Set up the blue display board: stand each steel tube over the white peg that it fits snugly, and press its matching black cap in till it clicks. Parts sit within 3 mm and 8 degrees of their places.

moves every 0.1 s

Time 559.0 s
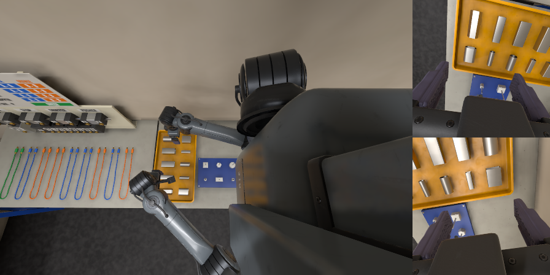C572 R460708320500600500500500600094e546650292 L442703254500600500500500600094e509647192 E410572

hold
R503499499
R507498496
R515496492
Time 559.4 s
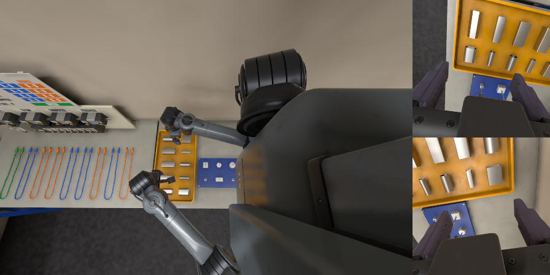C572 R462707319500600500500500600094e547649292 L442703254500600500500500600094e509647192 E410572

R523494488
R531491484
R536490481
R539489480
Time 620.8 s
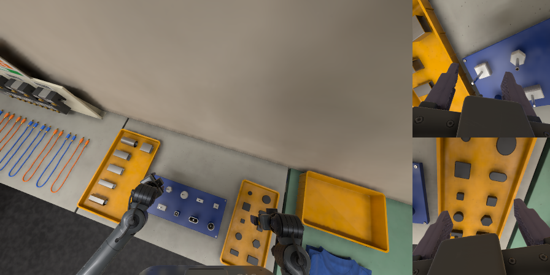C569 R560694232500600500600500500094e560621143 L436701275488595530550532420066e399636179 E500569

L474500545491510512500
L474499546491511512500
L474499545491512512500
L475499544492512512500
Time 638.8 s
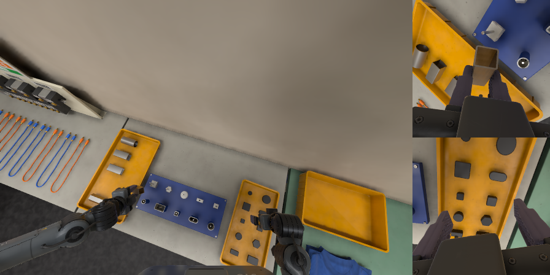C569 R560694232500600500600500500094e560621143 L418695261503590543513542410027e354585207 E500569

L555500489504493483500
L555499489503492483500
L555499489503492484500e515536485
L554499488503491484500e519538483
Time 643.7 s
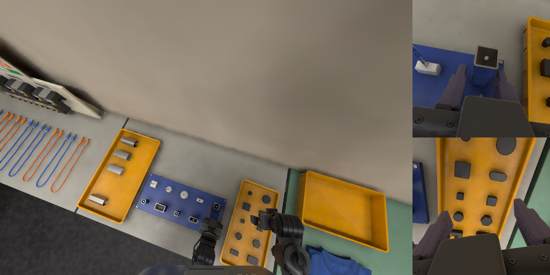C569 R560694232500600500600500500094e560621143 L510719241525561575595500469043e429641171 E500569

L500485500499500501500e494499499
L500475499497502504500
L499466500496504508500
L495465500494505511500
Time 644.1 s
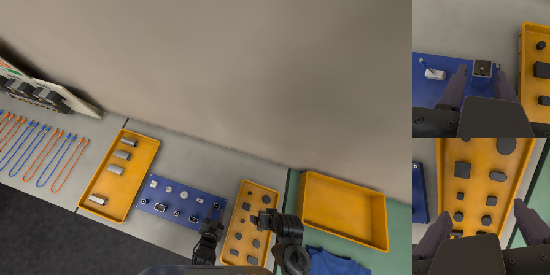C569 R560694232500600500600500500094e560621143 L510708241523566572594505466043e426640169 E500569

L488472502492506513523
L478483507491507514500
L469494511491508514500
L460499515492508514500
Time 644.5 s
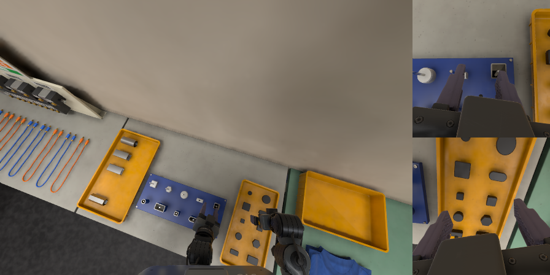C569 R560694232500600500600500500094e560621143 L500700244515579560587518454054e423639168 E500569

L453501517492508514500e478502514
L450502517491508513500e475502516
L448502518491508513500e476501516
L449501518491509513500
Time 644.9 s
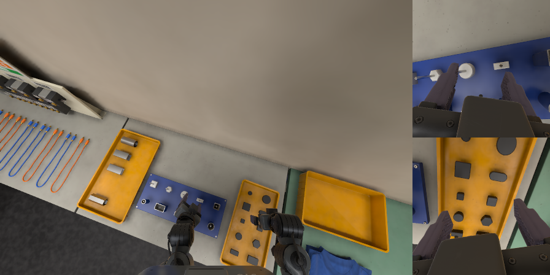C569 R560694232500600500600500500094e560621143 L478700251505588548575528440066e413640175 E500569

L450501518491509513500
L450501518491509512500
L449501518491509512500
L448501517491510513500
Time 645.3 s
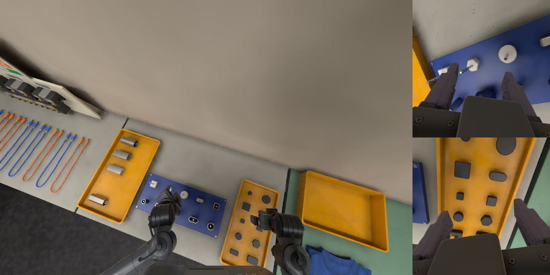C569 R560694232500600500600500500094e560621143 L456701259494594535560531426066e402639183 E500569

L449501518491510512500
L449501518491510512500
L449501517491510512500
L449500519492511512500
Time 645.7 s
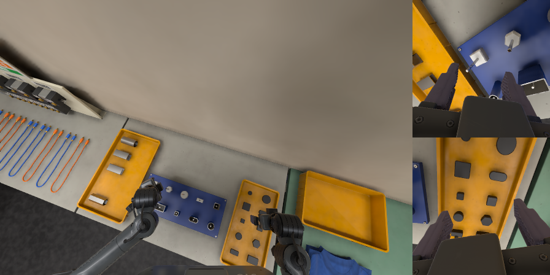C569 R560694232500600500600500500094e560621143 L433701267481595524541530414066e395636187 E500569

L449500518492511511500
L449500518492511511500
L449500518493512511500
L448499520493512511500
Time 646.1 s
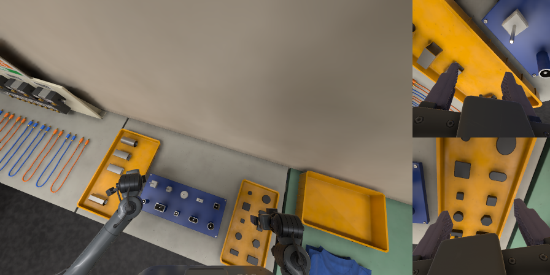C569 R560694232500600500600500500094e560621143 L413701274470594517523524406066e396637186 E500569

L449499519493512511500
L449499520494513511500
L449501519494513511500
L452509518494513511500e495501514
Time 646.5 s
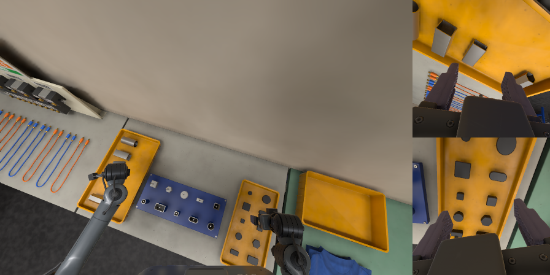C569 R560694232500600500600500500094e560621143 L387701284456589514498514401066e395637190 E500569

L456517517494513511500e495501516
L466524514495513511500
L475527510496513510500
L485523506497511509500
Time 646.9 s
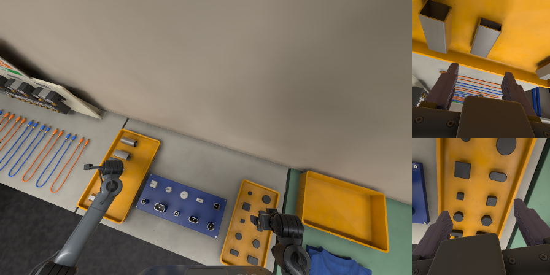C569 R560693232500600500600500500094e560621143 L371711290445582517476504403066e392637197 E500569

L494514503498509507500
L498506501499505503500
hold
hold
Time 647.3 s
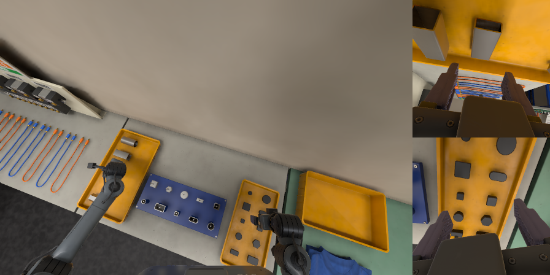C569 R560693232500600500600500500094e560621143 L369714291442579520468500405066e389635200 E500569

L501500500500500500500
hold
L500502500500500500488
L498510502
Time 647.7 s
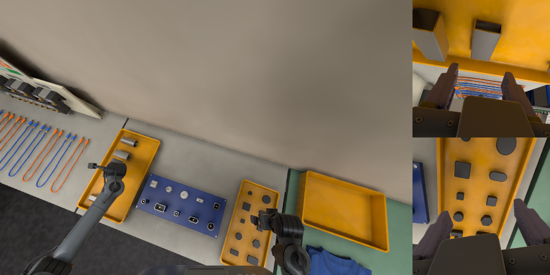C569 R560693232500600500600500500094e560621143 L369715291442579520468500405066e389635200 E500569

L497519503500501500500
L498525503
L499527501
L500522500
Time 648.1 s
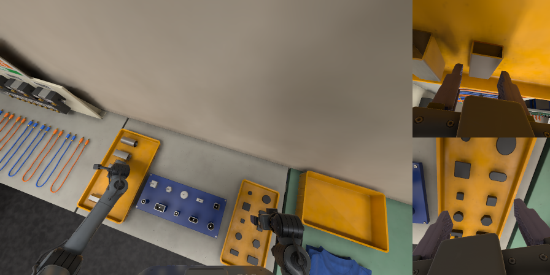C569 R560693232500600500600500500094e560621143 L368726292442579520467500406054e393638204 E500569

L501514500e509505504
L501506500
L500501500
L499500500
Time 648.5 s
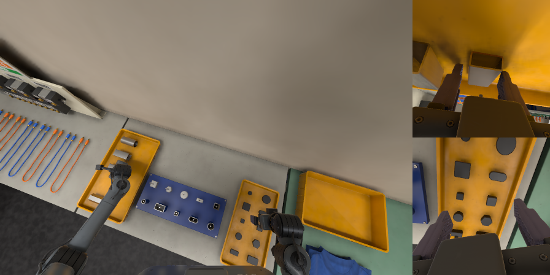C569 R560694232500600500600500500094e560621143 L369729292442579520467500406054e395639205 E500569

L499500500500500500460
L500500500500500500460
L501500500500500500460
hold
L500500500500500500460
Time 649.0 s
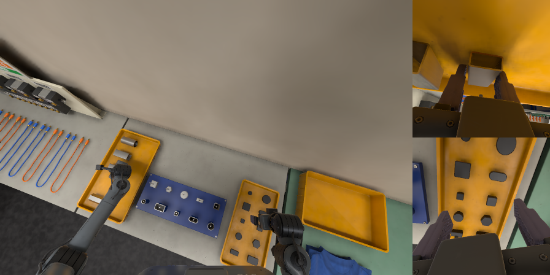C569 R560694232500600500600500500094e560621143 L369729292442579520467500406040e395639205 E500569

L500500500500500500460
hold
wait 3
L500494500
L500485500501499499500
